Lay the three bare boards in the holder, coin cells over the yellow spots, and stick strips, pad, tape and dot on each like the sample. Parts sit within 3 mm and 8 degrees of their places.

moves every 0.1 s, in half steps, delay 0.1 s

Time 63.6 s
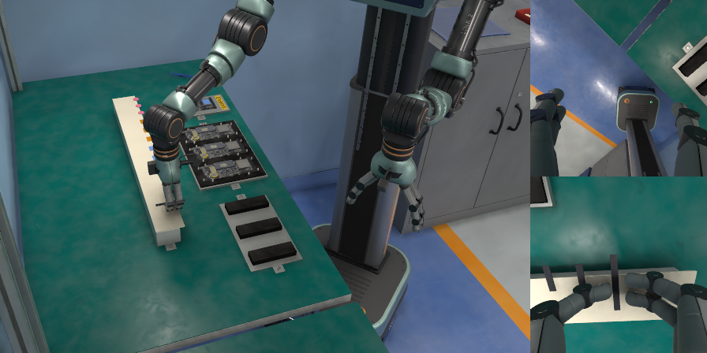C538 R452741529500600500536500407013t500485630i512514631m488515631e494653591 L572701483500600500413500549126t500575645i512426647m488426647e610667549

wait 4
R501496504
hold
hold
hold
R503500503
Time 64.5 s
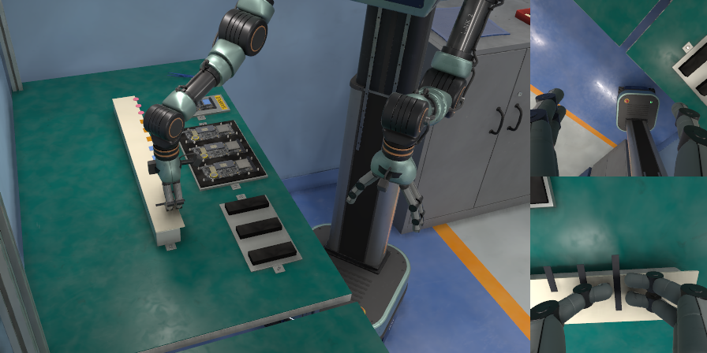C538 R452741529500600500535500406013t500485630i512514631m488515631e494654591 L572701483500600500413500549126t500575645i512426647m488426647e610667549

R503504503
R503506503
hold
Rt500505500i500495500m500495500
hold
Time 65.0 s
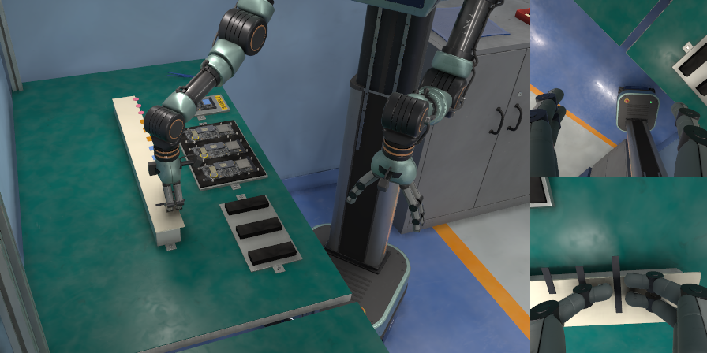C538 R452742529500600500535500406013t500485629i512514631m488514630e494653591 L572701483500600500413500549126t500575645i512426647m488426647e610667549

Ri500495500
Rt500501500i500495500m500495500 L500498502
Rt500498500i500495500m500495500
Ri500495500m500495500
Rt500501500i500500499m500500499
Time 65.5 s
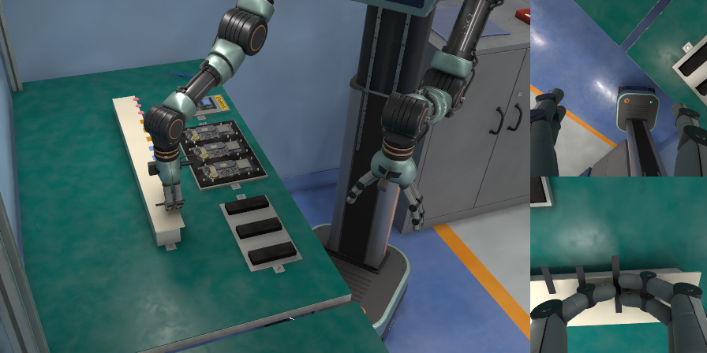C538 R452741529500600500535500406003t500488629i512507631m488507631e494653591 L572701483500600500413500549126t500575645i512426647m488426647e610667549

Rt500503499i500500499
Rm500501499
Rt500503499i500499500m500499500
hold
hold
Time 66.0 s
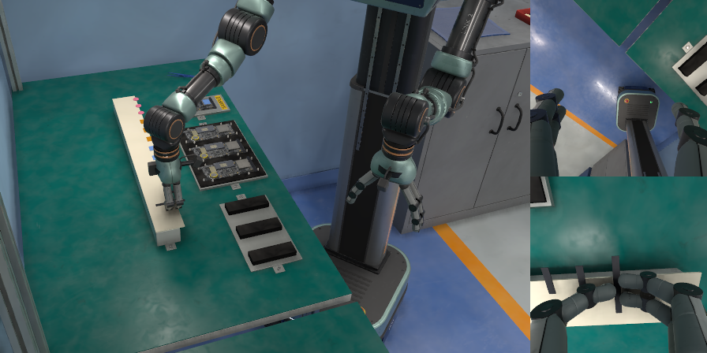C538 R452742529500600500535500406003t500488629i512508630m488508630e494653591 L572701483500600500413500549126t500575645i512426647m488426647e610667549

R505488513500504502500
R511476526500512502500t500502499
R517478551500522500500
R525486574500532500500m500499499
R532494595500542500500
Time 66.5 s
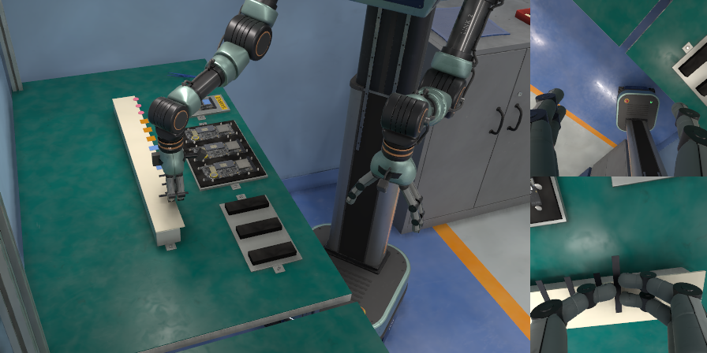C538 R454738536500600500525500403002t500489629i512508631m488508631e497660599 L572701482500600500413500549126t500575645i512426647m488426647e610667549

R538498610500550500500t500501500
R543504623500554498500
R544508627500556498500
R543508627500558500500i500499499
R542508626500558500500
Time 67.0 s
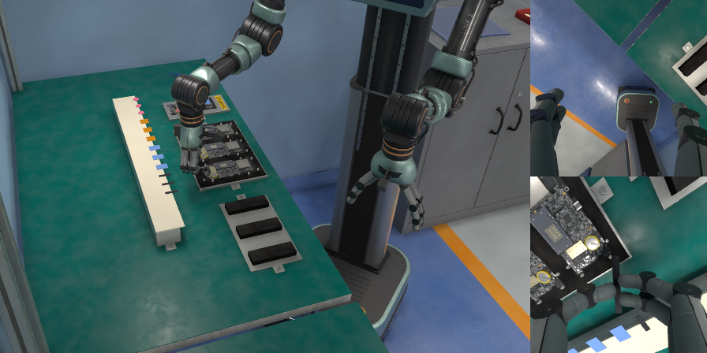C538 R464739566500600500479500402002t500488630i512508631m488508630e505672630 L572701483500600500413500549126t500575645i512426647m488426647e610667549

R542510624500558500500
R544510625502558500500
R544508625501558498500t500501499
R544508627500558498500
R542508624500556500500
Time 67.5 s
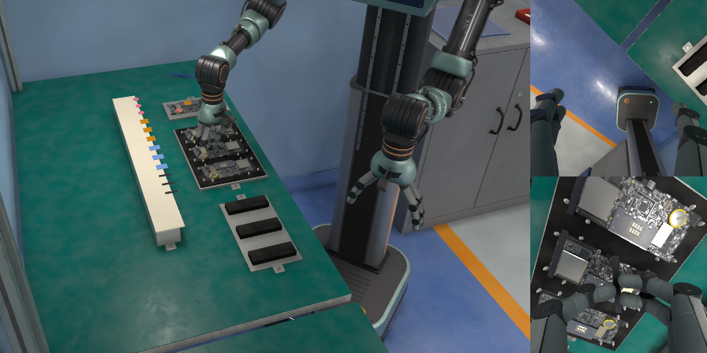C538 R475742598500600500434500425003t500488630i512508631m488508630e508667665 L572701483500600500413500549126t500575645i512426647m488426647e609667548

R542510617500554500500
R537510604500548500500
R531512589500542500500
R522516564501530498500
R515520535501518498500
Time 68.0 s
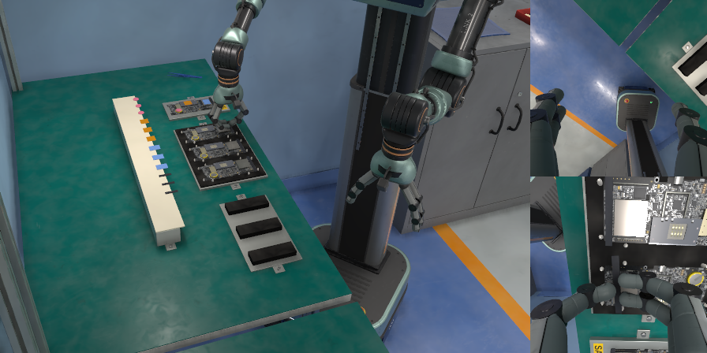C538 R483745625500600500409500459003t500488630i512508631m488508630e506650690 L572701483500600500413500549126t500575645i512426647m488426647e609667548

R506516515500508500500
R503508505
hold
hold
hold
hold
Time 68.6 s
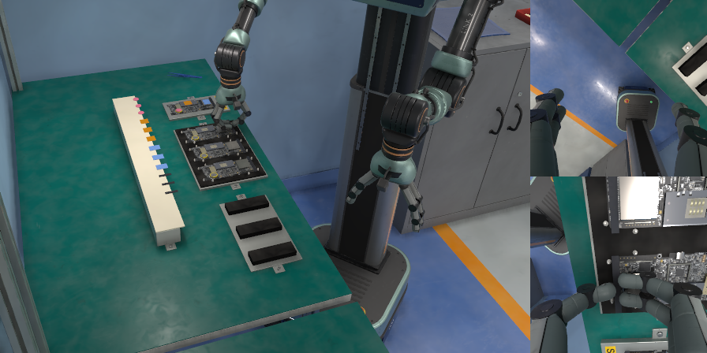C538 R484748628500600500407500464003t500488630i512508631m488508630e508648692 L572701483500600500413500549126t500575645i512426647m488426647e609667548

hold
R501500498
hold
Rm500500501
hold
hold
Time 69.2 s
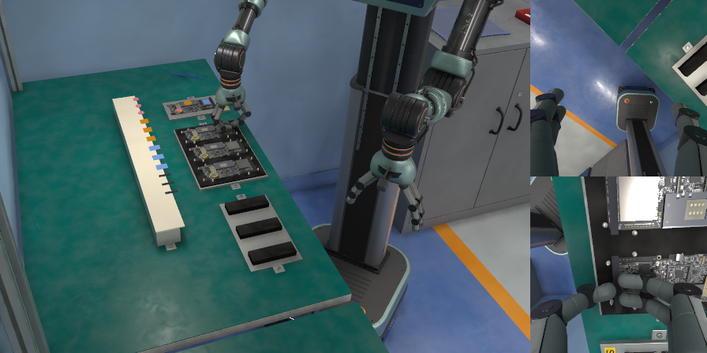C538 R484748627500600500407500464003t500488630i512508631m488508631e508649691 L572701483500600500413500549126t500575645i512426647m488426647e609667548

R500502502i500499500m500499499
R500504502
R500506502
Rm500499500
R502500500i500499500m500499500
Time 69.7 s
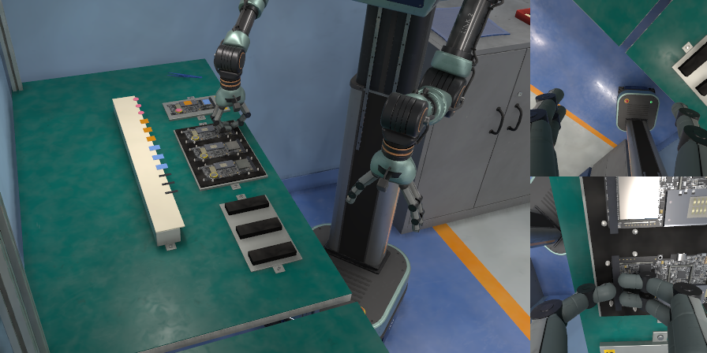C538 R484749628500600500407500464003t500488630i512508631m488508630e508649691 L572701483500600500413500549126t500575645i512426647m488426647e609667548

Rt500499500i500501500m500501500
Rt500498500i500503500m500503500
Rt500496500i500504500m500504500
Ri500505500m500505500
Ri500505501
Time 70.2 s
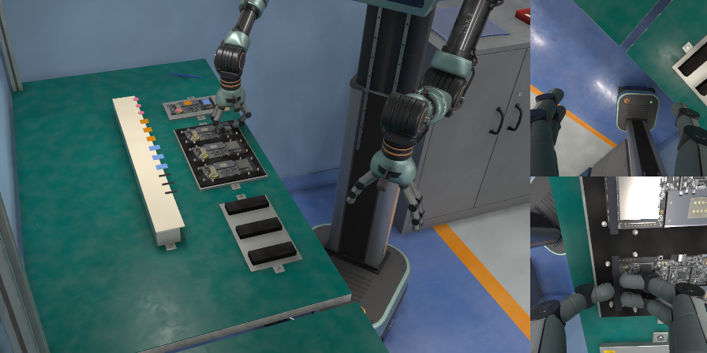C538 R484749628500600500407500464007t500486630i512510630m488510630e509649691 L572701483500600500413500549126t500575645i512426647m488426647e609667548

Rm500504501
Ri500503501m500502501
hold
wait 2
R500496502498500507500
R498494500495502514500
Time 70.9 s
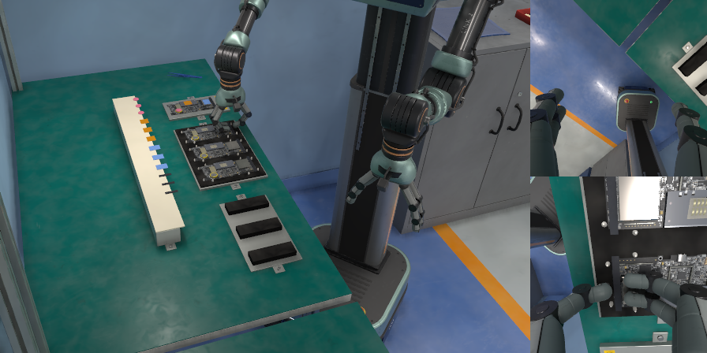C538 R484749628500600500407500464012t500484629i512514631m488513631e509649691 L572701483500600500413500549126t500575645i512426647m488426647e609667548

R494494500494502518500i500501500m500501500
R487496497494500516500
R489500497
R494504500499500504500i500499500
R500506500
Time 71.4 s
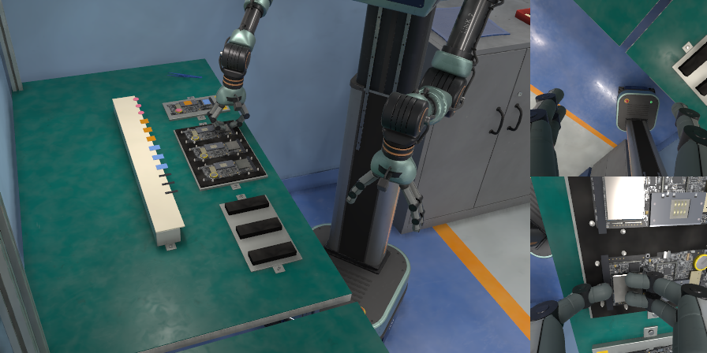C538 R481749627489599496407488465013t500484629i512515631m488514631e511648693 L572701483500600500413500549126t500575645i512426647m488426647e609667548

R500506500
Rt500500501
R500504500t500500502
hold
Ri500501500
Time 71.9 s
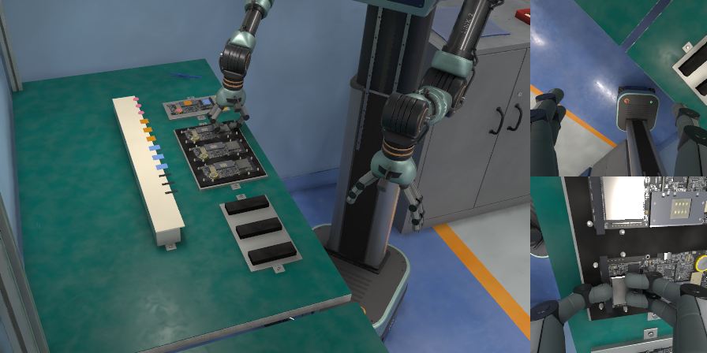C538 R481749627488599496407488465011t500485628i512514631m488514631e512649692 L572701483500600500413500549126t500575645i512426647m488426647e609667548

Rt500499502
hold
Rt500498502
hold
R500500500500498500500t500497503
R498488492500494500500
R492476477500486500500
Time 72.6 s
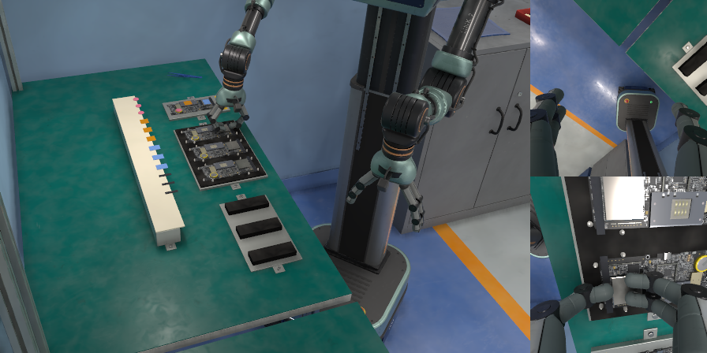C538 R481749627488599496407488464012t500486629i512515631m488514631e512649692 L572701483500600500413500549126t500575645i512426647m488426647e609667548

R479472441502468500500t500499500
R466474407503450497500t500501499
R461478386505440497500t500501498
R457480377505436497500
R457482371505434497500
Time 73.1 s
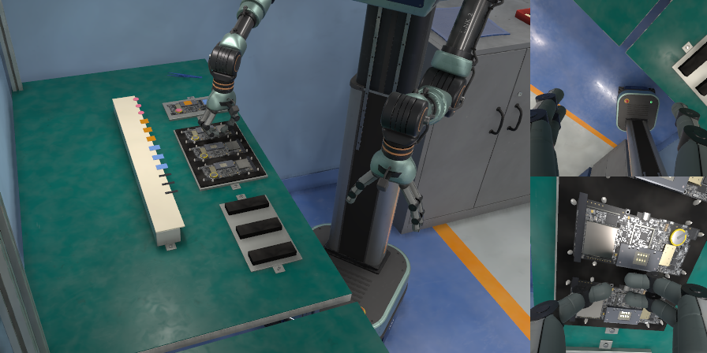C538 R475744610491600495423490437013t500484630i512515631m488514631e508658681 L572701483500600500413500549126t500575645i512426647m488426647e609667548

R458482376503436497500
R457482377503436497500
R457482377503434497500
R456482375504434499500
R456482373504434499500
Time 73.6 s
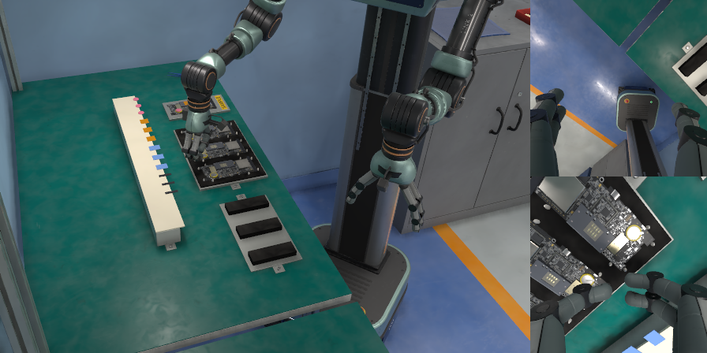C538 R464740577498600496470496405013t500484629i512515631m488514631e505671648 L572701483500600500413500549126t500575645i512426647m488426647e609667548

R457486377504436499500
R461490386503442497500
R467498403504450499500
R475504424502460500500
R485512456500474500500
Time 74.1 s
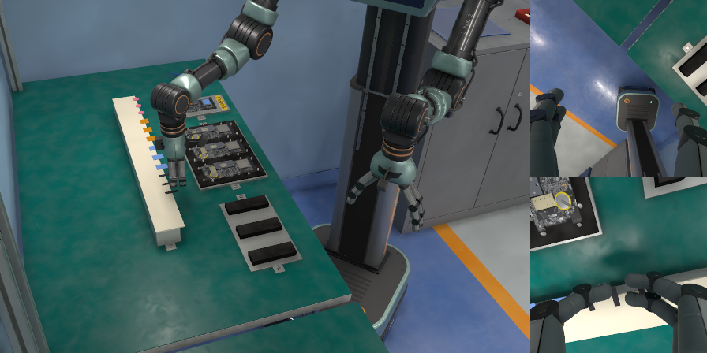C538 R453738546502600500523499403013t500484629i512515631m488514631e497665611 L572701482500600500413500549126t500575645i512426647m488426647e609667549

R493516479500486500500
R499512496
hold
R500498502
hold
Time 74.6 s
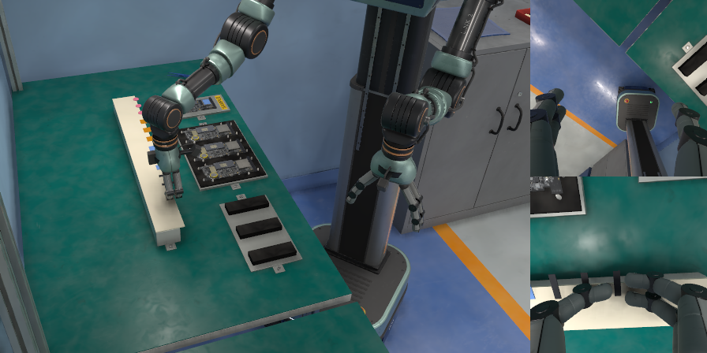C538 R451741539502600501535500406013t500484629i512515631m488514631e495660601 L572701483500600500413500549126t500575645i512426647m488426647e610667549

hold
R502502501
R502506501500498500500
R502506501
Rt500504500i500496500m500496500
Ri500495500
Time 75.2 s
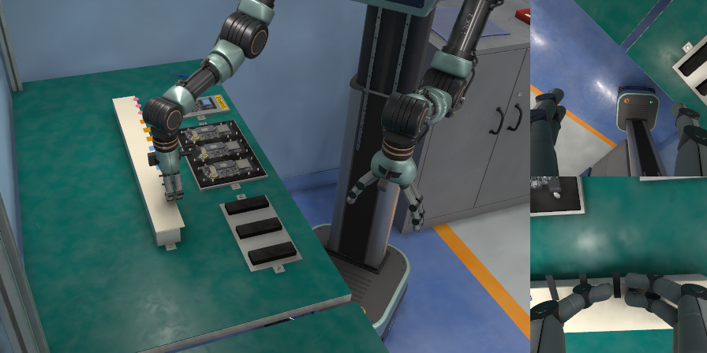C538 R451742539502600501536500407013t500484629i512515631m488514630e495660601 L572701483500600500413500549126t500575645i512426647m488426647e610667549

Rt500504501i500495500m500496501
R501500504t500503501i500495500m500496501
Rt500498501i500495500m500496501
Rt500498500i500495500m500495500
R502500501t500500499i500499500m500500499
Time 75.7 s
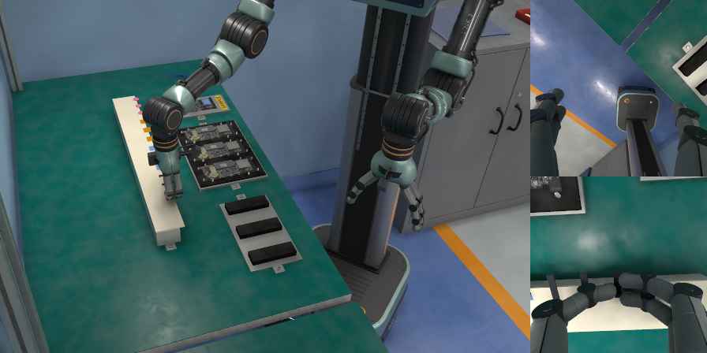C538 R451741539502600501536500407003t500488629i512508631m488508630e495660601 L572701483500600500413500549126t500575645i512426647m488426647e610667549

Rt500503499i500499498m500500499
R501498504
Rm500499500
Ri500498499
hold
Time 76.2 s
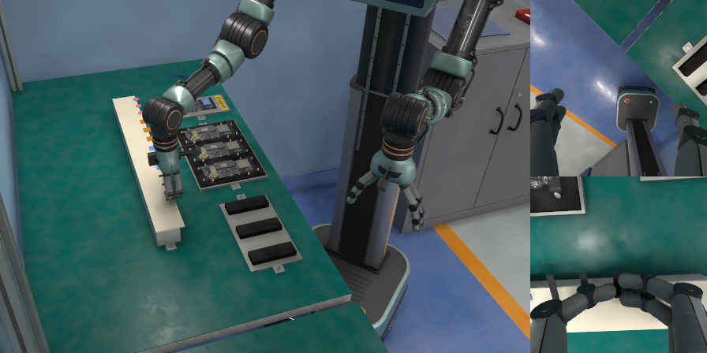C538 R451742539502600501536500407003t500489629i512508631m488508630e495660601 L572701483500600500413500549126t500575645i512426647m488426647e610667549

hold
R508486508500510500500i500498499
R517476518500520500500
R537476540500540502500t500501499i500499499
R556484560500558502500
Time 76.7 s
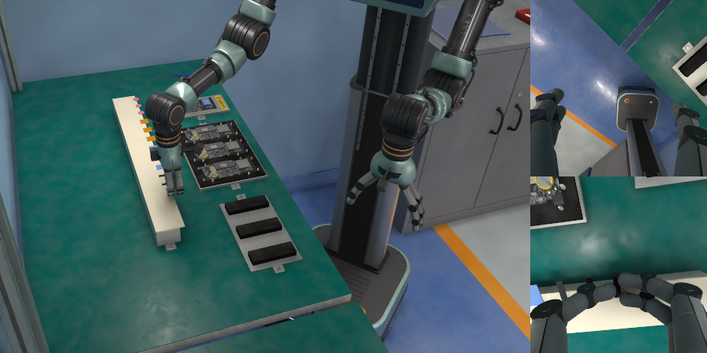C538 R453739541502600501527500404003t500488629i512508631m488508630e496662604 L572701482500600500413500549126t500575645i512426647m488426647e610667549

R570496571500570500500i500499500
R571502571500572500500m500499500
R569508567500570500500
R569512569502572500500
R567514570502572500500m500499499
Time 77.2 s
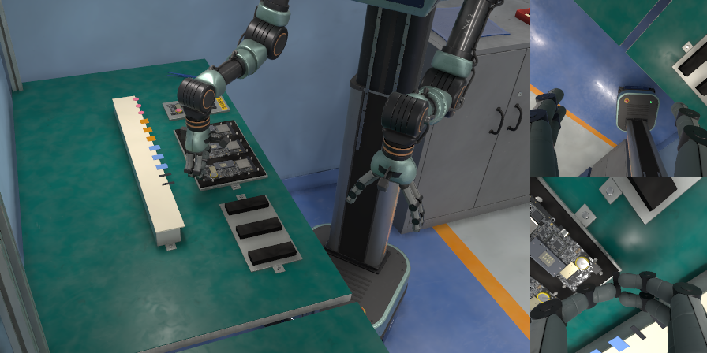C538 R470739559501600500466500406003t500488629i512508631m488508631e509672625 L572701483500600500413500549126t500575645i512426647m488426647e610667549

R567512568500572502500
R570514571500574502500
R567514568500570500500
R556518560500562500500
R548520550502554500500
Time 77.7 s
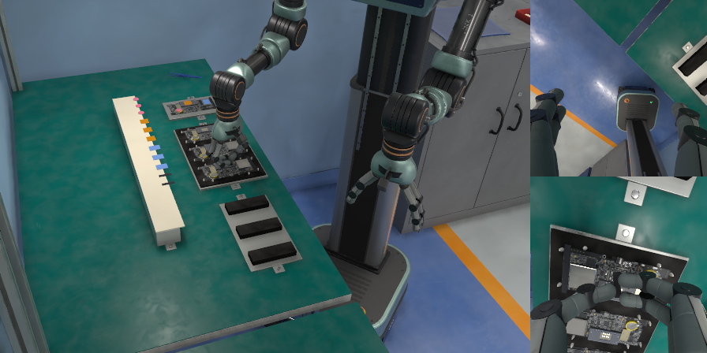C538 R487743577500600500417500444003t500488629i512508631m488508630e523675644 L572701483500600500413500549126t500575645i512426647m488426647e609667548

R533522531502536500500
R517520516500518500500
R506512507
hold
R500500500500500500500
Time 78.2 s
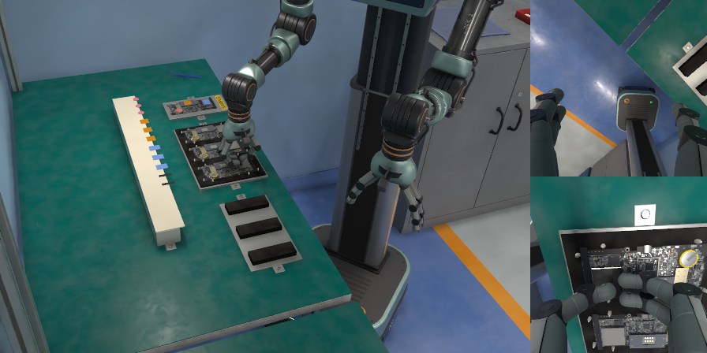C538 R492747582500600500407500464003t500488629i512508631m488508630e530674651 L572701483500600500413500549126t500575645i512426647m488426647e609667548

hold
hold
R500502502
R500506500
R500508500
Rt500501500
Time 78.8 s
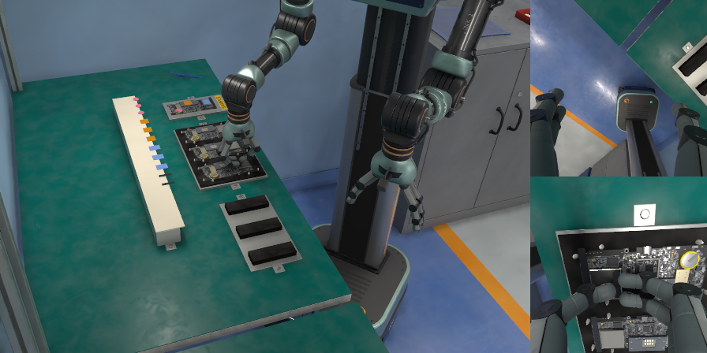C538 R492748582500600500407500464003t500488629i512508631m488508630e530674650 L572701483500600500413500549126t500575645i512426647m488426647e609667548

R502500501t500501500i500499500m500499500
Rt500499500i500501500m500501500
Rt500497500i500503500m500503500
Rt500496500i500504500m500504500
Ri500506500m500506500
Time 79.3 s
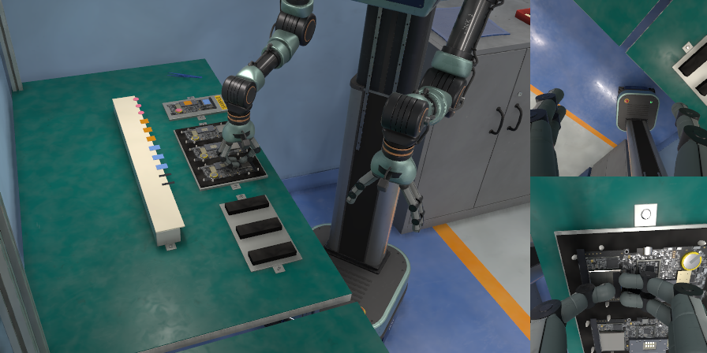C538 R492749582500600500407500464005t500487629i512509631m488509630e530674650 L572701483500600500413500549126t500575645i512426647m488426647e609667548

Rm500504500
hold
hold
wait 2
R502494501501500498500
R505490503502500493500
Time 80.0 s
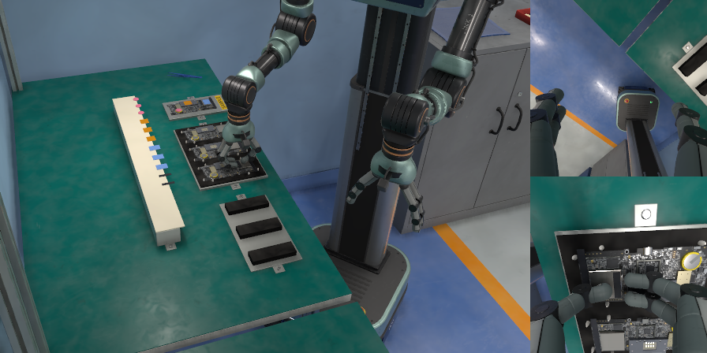C538 R492749582500600500407500464013t500484629i512514631m488514630e530674650 L572701483500600500413500549126t500575645i512426647m488426647e609667548

R514492505502500491500
R522496505502500491500
R522500505
R511502503
R505504503
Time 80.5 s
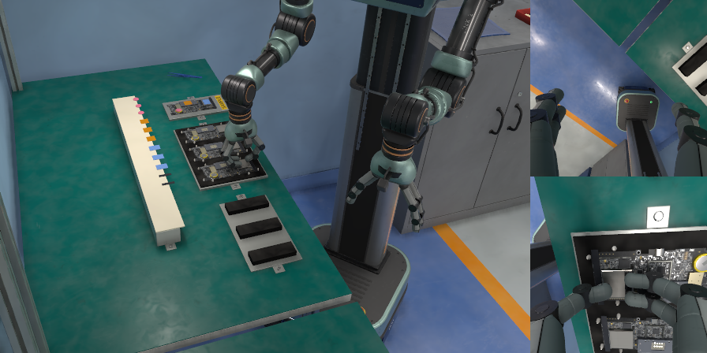C538 R496748583506600502407507464013t500484629i512514631m488514630e530674650 L572701483500600500413500549126t500575645i512426647m488426647e609667548

R502506501
hold
hold
Rm500501501
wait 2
R495488497500492500500
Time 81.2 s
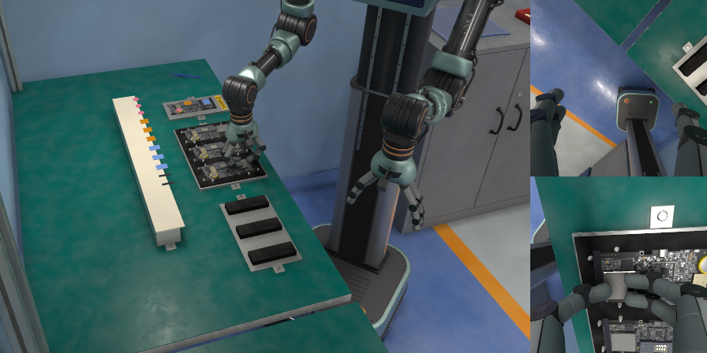C538 R496749583506600502407506464012t500484629i512514630m488514630e530674650 L572701483500600500413500549126t500575645i512426647m488426647e609667548

R483474490500480500500m500502501
R460468471498460500500m500501500
R440470457498442500500
R425474449498432500500
R422478445496428501500
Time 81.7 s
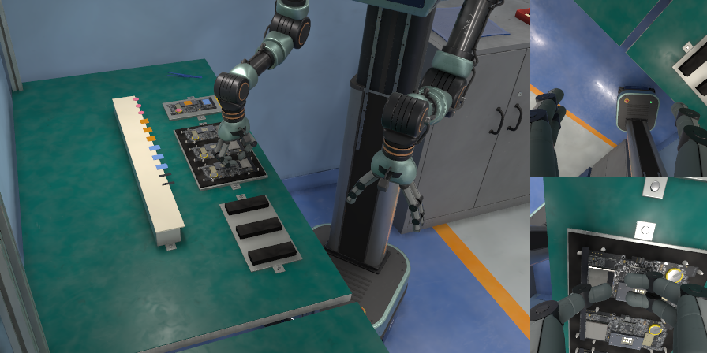C538 R489744578505600503419506441013t500484629i512514631m488515631e524675645 L572701483500600500413500549126t500575645i512426647m488426647e609667548

R420480446496428501500
R425480447496430501500
R425480447496428501500
R425482447496428501500
R422486445496428501500
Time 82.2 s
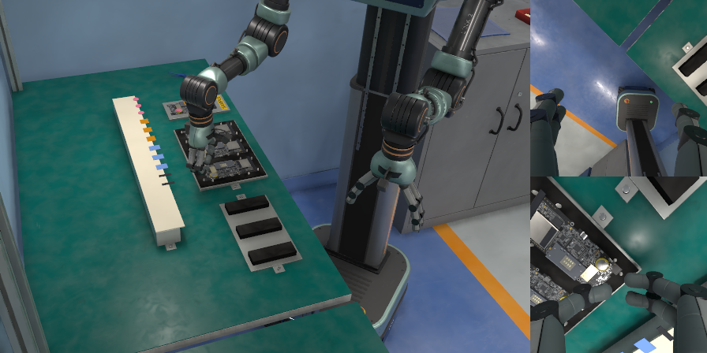C538 R468739563503600503470504405013t500484629i512514631m488515631e508673629 L572701483500600500413500549126t500575645i512426647m488426647e609667549

R425492447496430501500
R432500453496436501500
R445506460496446501500
R465512476496464501500
R485516489498482500500
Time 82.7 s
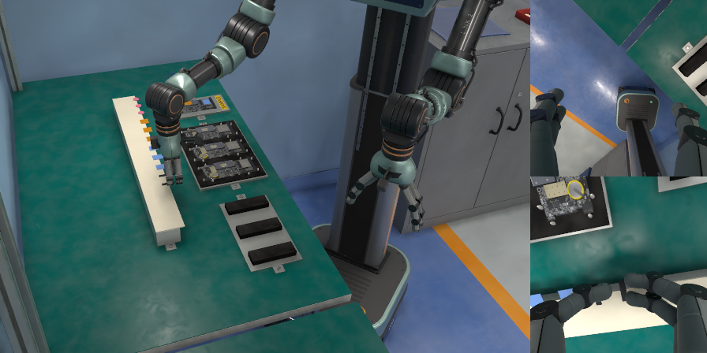C538 R450738550503600501527501404013t500484629i512514631m488515631e495665612 L572701483500600500413500549126t500575645i512426647m488426647e610667549

R498510499
hold
R502498501
hold
hold
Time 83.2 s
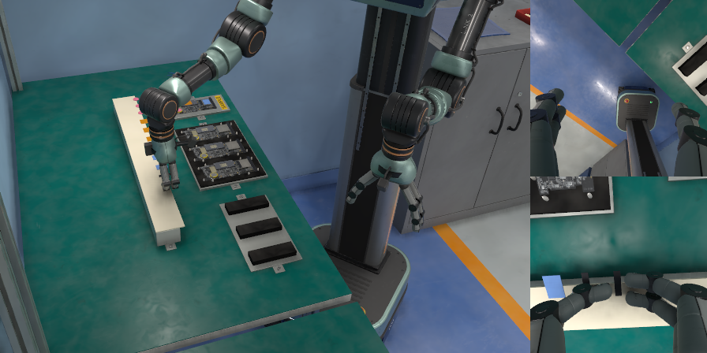C538 R448741548502600501535500406013t500484629i512514631m488515631e494663610 L572701483500600500413500549126t500575645i512426647m488426647e610667549

R502502501500498500500
R502506501
R502506501
R500502502t500504500i500495500m500496500
Rt500505501
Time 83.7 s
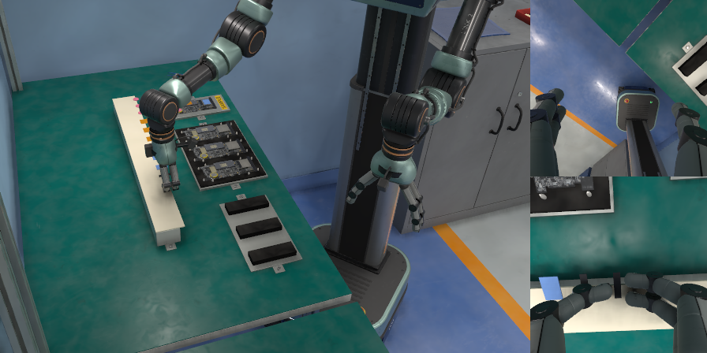C538 R448742548502600501536500407013t500484629i512514631m488514630e493663609 L572701483500600500413500549126t500575645i512426647m488426647e610667549

Ri500495500m500496501
R502500501t500504501i500494500m500496501
R502500501t500498500m500496500
Ri500495500m500495500
Ri500500499m500495500
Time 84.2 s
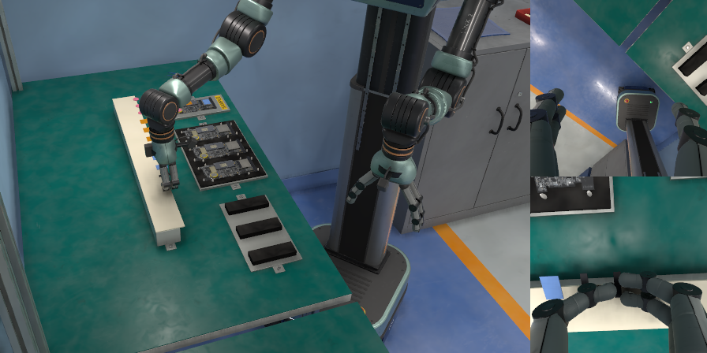C538 R448741548502600501536500407003t500488629i512508632m488508630e493663609 L572701483500600500413500549126t500575645i512426647m488426647e609667549

Rt500502499i500498498m500501500
Rt500504499i500498498m500501500
hold
hold
hold
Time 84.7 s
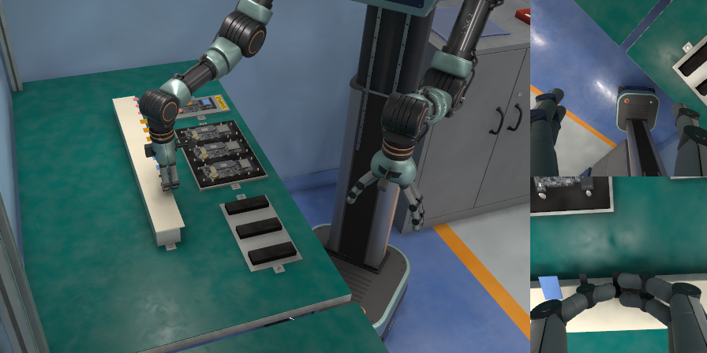C538 R448742548502600501536500407003t500488629i512507631m488508630e493663609 L572701483500600500413500549126t500575645i512426647m488426647e610667549

hold
R507486511500508502500t500502499
R516474523500520502500
R534476551500540500500
R550486576500558500500
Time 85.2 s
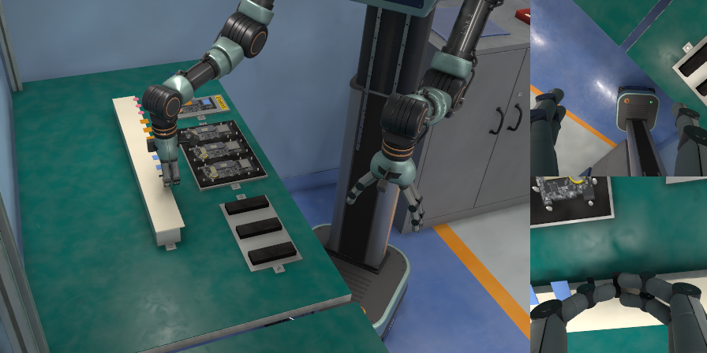C538 R450739551501600501527500404003t500488629i512507631m488508630e495665612 L572701482500600500413500549126t500575645i512426647m488426647e610667549

R558496591500568500500m500501500
R561502594500574500500t500501500
R559508594502574500500i500498499m500500499
R561512594502574500500
R560514590500572502500m500499500
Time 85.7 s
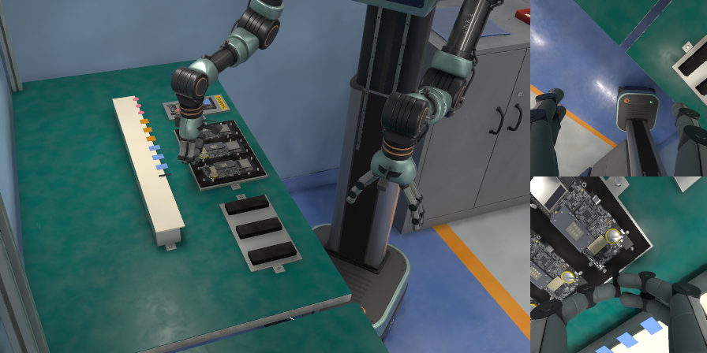C538 R464739574501600500466501406003t500488630i512507631m488508630e503671639 L572701483500600500413500549126t500575645i512426647m488426647e610667549

R560514592500574502500
R560514592500574500500
R558514591500572500500
R551516578500564500500
R541518564502554500500
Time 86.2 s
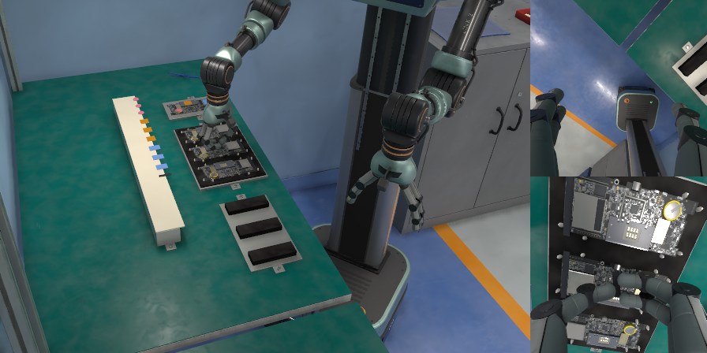C538 R478743597500600500417500445003t500488630i512507631m488508630e512668665 L572701483500600500413500549126t500575645i512426647m488426647e609667548

R527520541502534500500
R515520519500516500500
R508514506500506500500
R503504503500502500500
hold
